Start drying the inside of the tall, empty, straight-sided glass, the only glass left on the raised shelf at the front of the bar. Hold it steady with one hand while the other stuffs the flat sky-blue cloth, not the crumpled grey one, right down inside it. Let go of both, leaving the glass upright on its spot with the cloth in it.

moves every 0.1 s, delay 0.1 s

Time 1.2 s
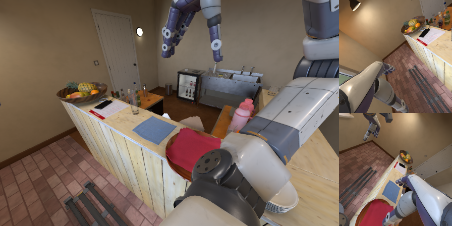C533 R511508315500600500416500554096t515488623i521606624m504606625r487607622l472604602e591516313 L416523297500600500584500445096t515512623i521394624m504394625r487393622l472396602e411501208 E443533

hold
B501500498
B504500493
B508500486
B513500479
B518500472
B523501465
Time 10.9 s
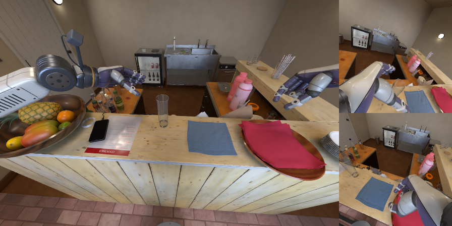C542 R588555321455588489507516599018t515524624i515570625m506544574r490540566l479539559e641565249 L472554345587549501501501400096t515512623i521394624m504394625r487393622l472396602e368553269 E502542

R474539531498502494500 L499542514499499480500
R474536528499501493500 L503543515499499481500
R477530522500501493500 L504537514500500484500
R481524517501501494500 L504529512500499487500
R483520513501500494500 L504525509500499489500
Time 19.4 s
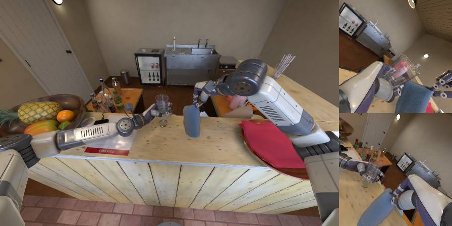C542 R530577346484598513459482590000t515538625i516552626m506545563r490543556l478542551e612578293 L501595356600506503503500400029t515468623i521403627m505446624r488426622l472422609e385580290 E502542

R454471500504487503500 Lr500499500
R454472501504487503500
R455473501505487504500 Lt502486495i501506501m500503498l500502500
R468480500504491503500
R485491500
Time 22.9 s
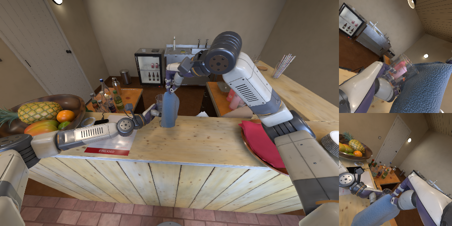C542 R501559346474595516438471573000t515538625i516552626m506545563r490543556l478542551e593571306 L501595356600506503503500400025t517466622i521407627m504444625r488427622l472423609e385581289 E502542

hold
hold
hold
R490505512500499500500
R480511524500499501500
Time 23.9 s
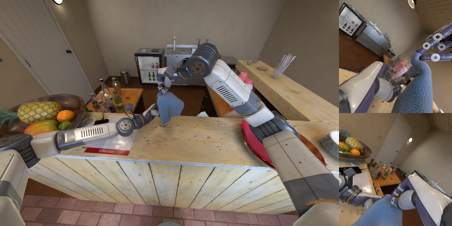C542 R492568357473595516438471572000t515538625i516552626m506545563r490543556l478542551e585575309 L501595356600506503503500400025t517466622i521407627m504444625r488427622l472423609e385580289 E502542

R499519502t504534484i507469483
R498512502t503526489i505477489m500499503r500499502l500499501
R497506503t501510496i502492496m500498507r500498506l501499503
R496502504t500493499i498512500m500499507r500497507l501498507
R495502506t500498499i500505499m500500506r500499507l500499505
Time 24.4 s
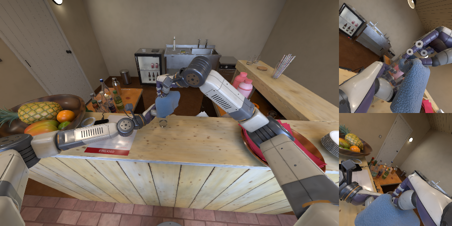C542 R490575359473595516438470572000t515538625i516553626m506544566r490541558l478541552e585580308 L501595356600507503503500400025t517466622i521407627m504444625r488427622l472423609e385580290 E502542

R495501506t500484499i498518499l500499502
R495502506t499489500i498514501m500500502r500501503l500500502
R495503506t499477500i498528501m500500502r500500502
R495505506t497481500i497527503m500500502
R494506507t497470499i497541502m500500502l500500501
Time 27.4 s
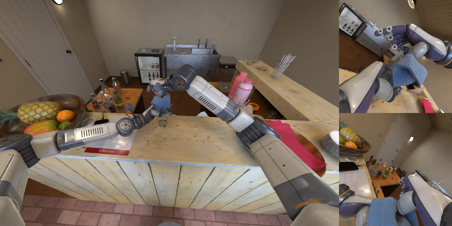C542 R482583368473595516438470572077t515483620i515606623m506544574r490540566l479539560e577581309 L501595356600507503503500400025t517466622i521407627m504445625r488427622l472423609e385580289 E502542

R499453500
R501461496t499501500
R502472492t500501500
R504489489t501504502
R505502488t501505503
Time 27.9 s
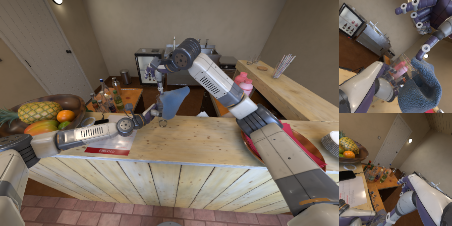C542 R482564367473595516438470572077t514483620i515606623m506544574r490540566l479539560e574570313 L501595356600507503503500400025t517466622i521407627m504445625r488427622l472423609e385580289 E502542

R503512493t501504503
R500516500
R498520505
R498523506
R499527504
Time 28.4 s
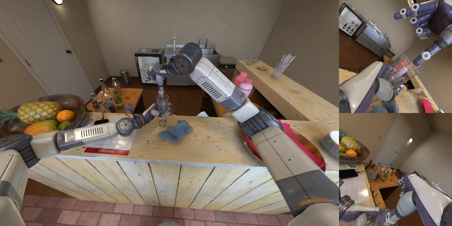C542 R483568365473595516438470572072t515488623i515606623m506544574r490540566l479539560e576573312 L501595356600507503503500400025t517466622i521407627m504445625r488427622l472423609e385580289 E502542

R500529503
R500529503
R499527503e504513495
R499518502
R499507501
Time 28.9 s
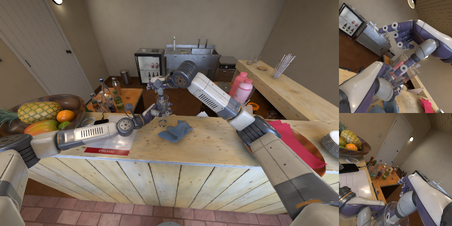C542 R482582367473595516438470572072t515488623i515606623m506544574r490540566l479539560e577581309 L501595356600507503503500400025t517466622i521407627m504445625r488427622l472423609e385580289 E502542

hold
hold
hold
hold
hold
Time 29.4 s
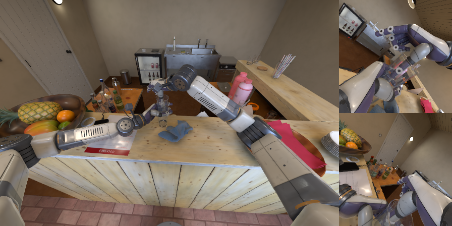C542 R482584367473595516438470572072t515488623i515606623m506544574r490540566l479539560e578582309 L501595356600507503503500400025t517466622i521407627m504445625r488427622l472423609e385580289 E502542

hold
hold
hold
hold
hold
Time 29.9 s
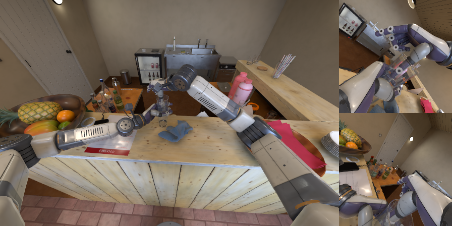C542 R482584367473595516438470572072t515488623i515606623m506544574r490540566l479539560e578582309 L501595356600507503503500400025t517466622i521407627m504445625r488427622l472423609e385580289 E502542

hold
hold
hold
hold
hold
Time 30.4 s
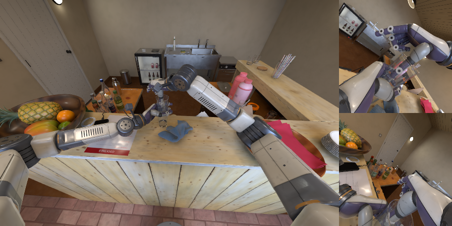C542 R482584367473595516438470572072t515488623i515606623m506544574r490540566l479539560e578582309 L501595356600507503503500400025t517466622i521407627m504445625r488427622l472423609e385580289 E502542

hold
hold
hold
hold
hold
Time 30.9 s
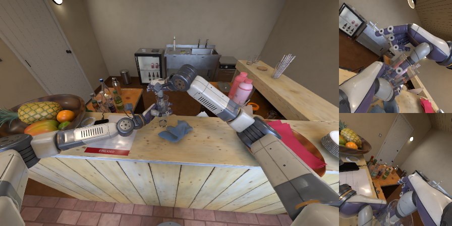C542 R482584367473595516438470572072t515488623i515606623m506544574r490540566l479539560e578582309 L501595356600507503503500400025t517466622i521407627m504445625r488427622l472423609e385580289 E502542

hold
hold
hold
hold
hold
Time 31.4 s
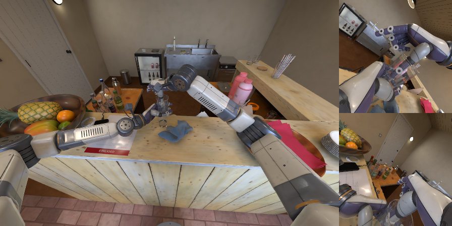C542 R482584367473595516438470572072t515488623i515606623m506544574r490540566l479539560e578582309 L501595356600507503503500400025t517466622i521407627m504445625r488427622l472423609e385580289 E502542

hold
hold
hold
hold
hold
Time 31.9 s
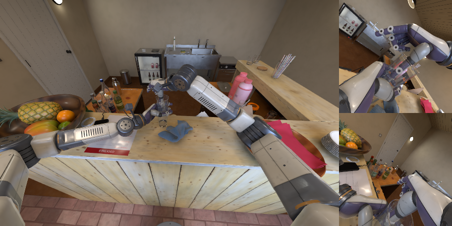C542 R482584367473595516438470572072t515488623i515606623m506544574r490540566l479539560e578582309 L501595356600507503503500400025t517466622i521407627m504445625r488427622l472423609e385580289 E502542

hold
hold
hold
hold
hold
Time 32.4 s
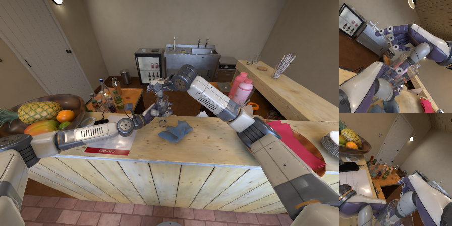C542 R482584367473595516438470572072t515488623i515606623m506544574r490540566l479539560e578582309 L501595356600507503503500400025t517466622i521407627m504445625r488427622l472423609e385580289 E502542

hold
hold
hold
hold
hold
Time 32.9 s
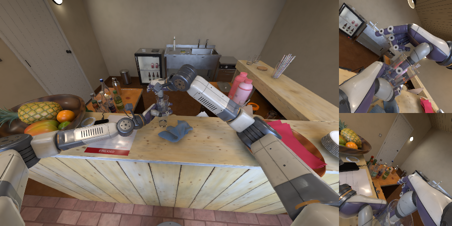C542 R482584367473595516438470572072t515488623i515606623m506544574r490540566l479539560e578582309 L501595356600507503503500400025t517466622i521407627m504445625r488427622l472423609e385580289 E502542

hold
hold
hold
hold
hold
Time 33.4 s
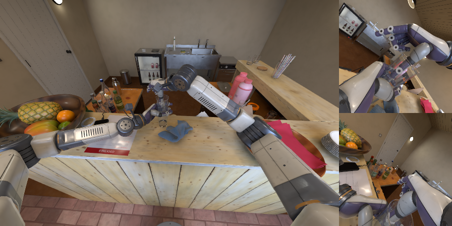C542 R482584367473595516438470572072t515488623i515606623m506544574r490540566l479539560e578582309 L501595356600507503503500400025t517466622i521407627m504445625r488427622l472423609e385580289 E502542

hold
hold
hold
hold
hold
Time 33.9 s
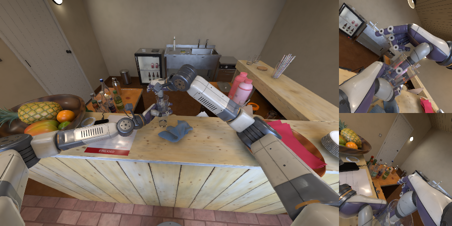C542 R482584367473595516438470572072t515488623i515606623m506544574r490540566l479539560e578582309 L501595356600507503503500400025t517466622i521407627m504445625r488427622l472423609e385580289 E502542

hold
hold
hold
hold
R500485500
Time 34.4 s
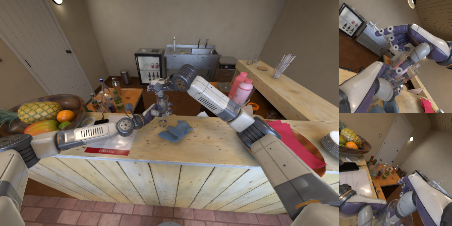C542 R482584367473595516438470572072t515488623i515606623m506544574r490540566l479539560e578582309 L501595356600507503503500400025t517466622i521407627m504445625r488427622l472423609e385580289 E502542

R501470500
R501459499
R503461496500501499500t500505501i500494502
R509466491499503498500
R516471485497505497500t500511501i500489501
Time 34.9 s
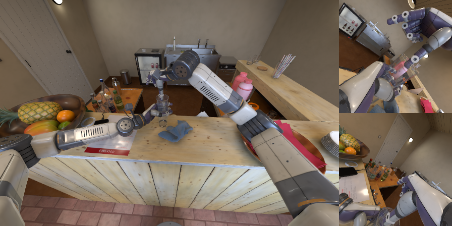C542 R483571366474595516438470572071t515488623i515605624m506544574r490540566l479539560e576574312 L501595356600507503503500400025t517466622i521407627m504445625r488427622l472423609e385580289 E502542

R524478478496507496500t500513501i500486501
R530484472495508495500i500488500
R533492469494509494500i500488500
R534499468493510493500t500503498i500489500e524488494
R532509469493510492500t500508499i500489500e523493493
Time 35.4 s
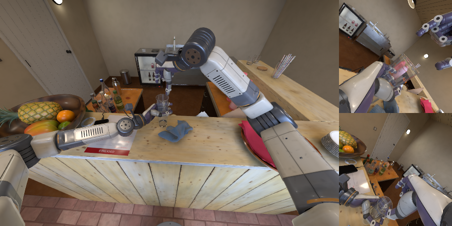C542 R495561355482597513445479581046t515504625i515586626m506544574r490540566l479539560e582567311 L501595356600507503503500400025t517466622i521407627m504445625r488427622l472423609e385580289 E502542

R530517472493510492500t500510500i500488500
R526526475494509493500t500511500i500494500
R523531478494509493500t500511500i500495500
R519534482495507494500t500510500
R516534486495506495500t501504499i501491498m500500499r500500499l500500499
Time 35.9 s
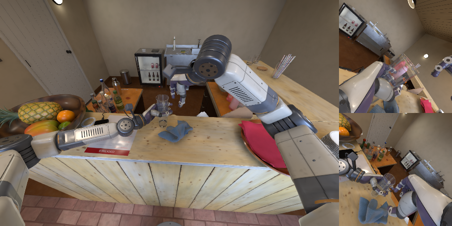C542 R508568343493600506456492590028t515515624i515572626m506544574r490540566l479539560e592568307 L501595356600507503503500400025t517466622i521407627m504445625r488427622l472423609e385581289 E502542

R510536491497504497500t501502500i500499500m499500500r500501500l500501500
R505536495498502498500t501505499i501494499m500500499r500500499l500500499
R502536499499501499500t501513497i501489497m500500497r500500497l500500498
R501536500t500501500i500503500m500500501r500499500l500500501
R501536501i499507501r500500501l500500501
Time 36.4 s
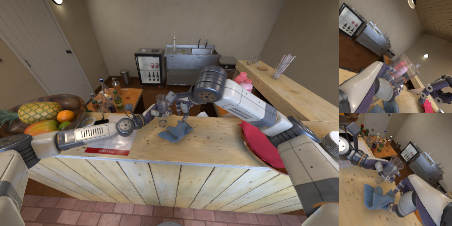C542 R514587337500600500463500593012t516527623i516563624m506544573r490540565l479539559e597576303 L501595356600507503503500400025t517466622i521407627m504445625r488427622l472423609e385581289 E502542

R500534501m500500502
R500522501
hold
hold
hold
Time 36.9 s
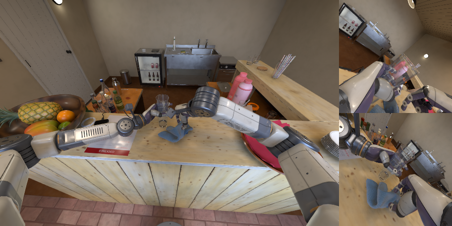C542 R514600338500600500463500593018t515524624i515570625m506544574r490540566l479539560e599584300 L501595356600507503503500400025t517466622i521407627m504445625r488427622l472423609e385581289 E502542

R500510500
R499520501
R499525501
R499522502
R500520501
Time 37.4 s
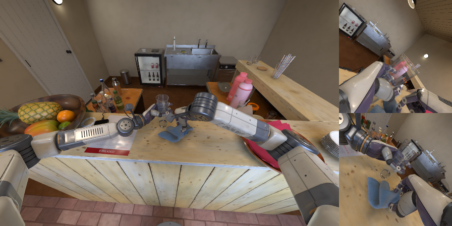C542 R514606338500600500463500593018t515524624i515570625m506544574r490540566l479539560e599587298 L501595356600507503503500400025t517466622i521407627m504445625r488427622l472423609e385581289 E502542

R500518500e503505496
R500516500
R500513501500500500500
R500509500
hold
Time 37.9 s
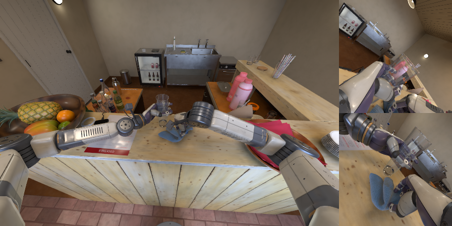C542 R514614338500600500463500593018t515524624i515570625m506544574r490540566l479539560e601590296 L501595356600507503503500400025t517466622i521407627m504445625r488427622l472423609e385580289 E502542

hold
hold
R500501500
R500502500
R500503500i499500500
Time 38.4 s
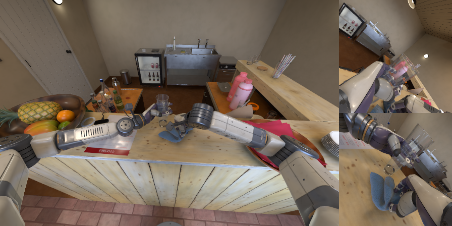C542 R514615338500600500463500593018t515524624i515570625m506544574r490540566l479539560e601590296 L501595356600507503503500400025t517466622i521407627m504445625r488427622l472423609e385580289 E502542

R500503500
R500503500
R501503500
R501503500i500501501
hold
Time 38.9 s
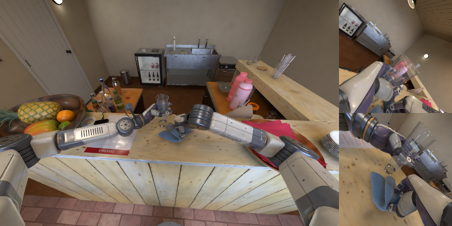C542 R514616338500600500463500593018t515523624i515570625m506544574r490540566l479539560e601591295 L501595356600507503503500400025t517466622i521407627m504445625r488427622l472423609e385580289 E502542

R500502500
hold
R500503500t500504501i500493500
hold
Rt500504500i501493499
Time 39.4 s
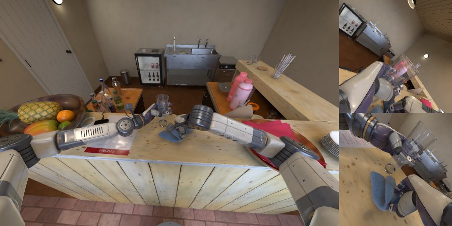C542 R514616338500600500463500593018t515524624i515570626m506543574r490540566l479539560e601591295 L501595356600507503503500400025t517466622i521407627m504445625r488427622l472423609e385580290 E502542

R500502500t500506499i501492499
Rt500506500
R500503500
Rt500504500i501495500
Rt500506500i501494500
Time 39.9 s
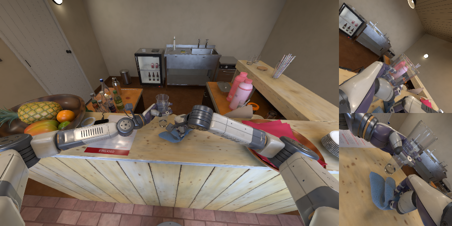C542 R514617338500600501463499593007t515531625i516561626m506543574r490540566l479539560e601591295 L501595356600507503503500400025t517466622i521407627m504445625r488427622l472423609e385580289 E502542

Rt500507500
Rt500507499i500499499
Rt500509499
Rt500510499
Rt500506499i500497499
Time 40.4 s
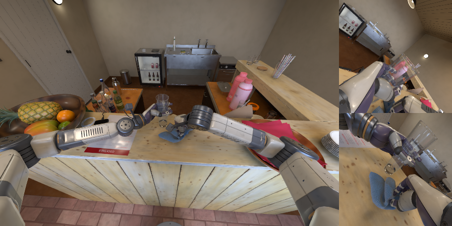C542 R514617339500600501463499593003t515535625i516561626m506544574r490540566l479539560e601591295 L501595356600506503503500400025t517466622i521407627m504445625r488427622l472423609e385580290 E502542

Rt501515495i502485496m500500499r500500499l500500499
Rt503526489i505474490m500500497r500500497l501500497
Rt504533483i507467484
R500503500t504532484m500500497r500500497
Rm500500497r500500497l501501497
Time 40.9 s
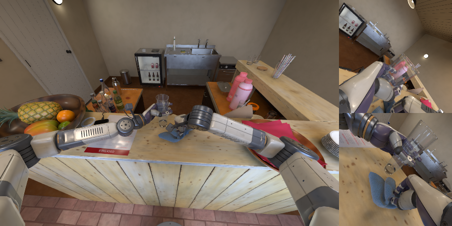C542 R514617338500600500463499593000t515540625i516558625m506544572r490540564l479539557e601591295 L501595356600506503503500400025t517466622i521407627m504445625r488427622l472423609e385580289 E502542

Rm500500497
Rm500500497r500500497
Rm500500497r500500497l500500498
R500501500m500500497l500500498
R500489500500499500500m500500497r500501498l500500498
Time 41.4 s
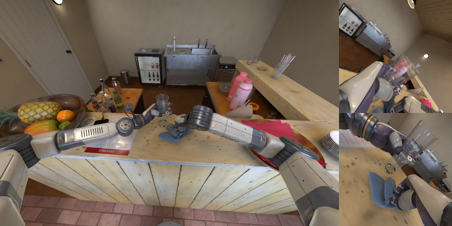C542 R514617339500600501463499593000t515540625i516558625m506544567r490540560l479540554e601591295 L501595356600506503503500400025t517466622i521407627m504445625r488427622l472423609e385580290 E502542

R499475502501498501500m500500497l500501498
R498461504502496503500i506470485r499501499
R498455505503494504500m500501498r499501499
R497449507505492505500l500501499
R496446508505491506500r500501499
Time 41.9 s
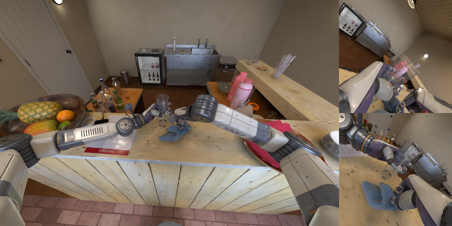C542 R513604340497600503459496591000t516540624i516557625m507544564r490541557l479541551e601586297 L501595356600507503503500400025t517466622i521407627m504445625r488427622l472423609e385580289 E502542

R493445509506490507500r500501499
R490444509506490507500e496477510
R486446507506490507500r500501499e493477511
R482446507506489508500
R480448506507489508500
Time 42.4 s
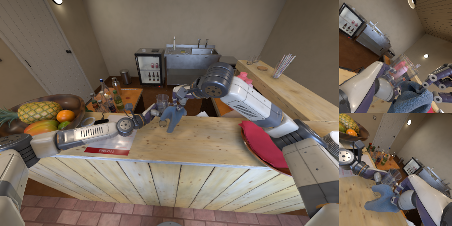C542 R509577344485598511446483582000t516541624i516558625m507545563r490542556l478542551e600575302 L501595356600507503503500400025t517466622i521407627m504445625r488427622l472423609e385580289 E502542

R480451506507490508500
R486467503504493505500
hold
hold
hold
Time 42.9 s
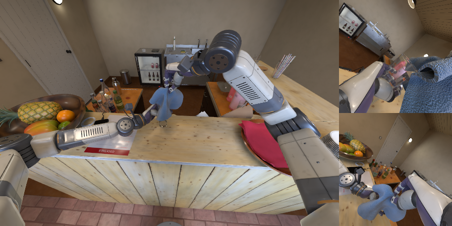C542 R501559346474595516437471572000t516541624i516558626m507545563r490543556l478542551e594569306 L501595356600506503503500400025t517466622i521407627m504445625r488427622l472423609e385580289 E502542

hold
hold
R500500500501500500500
hold
hold
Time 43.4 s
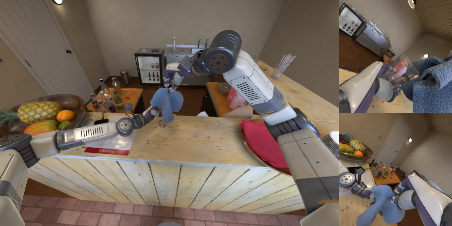C542 R501559346474595516438471572000t516541624i516558626m507545563r490543556l478542551e594569306 L501595356600507503503500400025t517466622i521407627m504445625r488427622l472423609e385580289 E502542

hold
hold
hold
R489506512
R480512523500500501500
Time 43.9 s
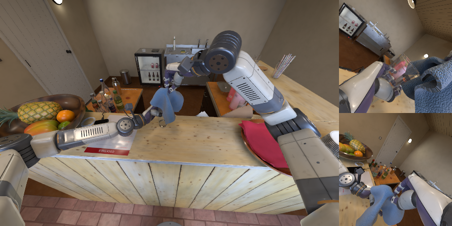C542 R501559346474595516437471572000t516541624i516558626m507545563r490543556l478542551e594569306 L501595356600507503503500400025t517466622i521407627m504445625r488427622l472423609e385580289 E502542

R475519528
R478523525
R484526517501500500500
R492525510
R497522504
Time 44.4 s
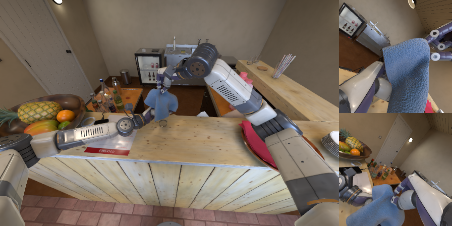C542 R492568357474595516438470572000t516541624i516558626m507545563r490543556l478542551e587573309 L501595356600506503503500400025t517466622i521407627m504445625r488427622l472423609e385580289 E502542

R500518502t502529485
R498513502t501522490i504477490m500500502r500499502l500499501
R496508504t499505497i501492497m500499503r500498506l501499503
R495502505t498490500i499505500m500499509r500497507l501498507
R495501505t498492500i499504500m500499506r500499507l500499505
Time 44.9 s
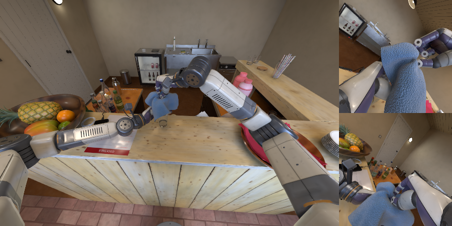C542 R490575359473595517438470572000t517540624i517558626m507545565r490541558l478541552e586578308 L501595356600506503503500400025t517465622i521406627m504445625r488427622l472423609e385580289 E502542

R495500505t498485499i498515500l500499503
R495500505t498491500i498515502m500500502r500501503l500500502
R495500506t498482499i498528501r500500502
R494501506t498485500i497529503m500500502l500500502
R494505507t498476499i498541502m500500502
